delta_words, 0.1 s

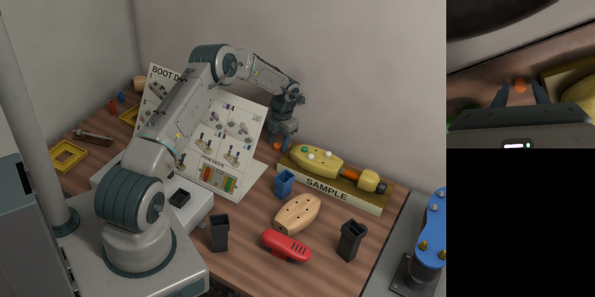R 189 1033 1137, 0 100 0, 68 0 -74, 48. Base. Camera 1059, 0 68 73, 100 -1 0

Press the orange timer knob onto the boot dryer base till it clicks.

R down 8 tipaway 0
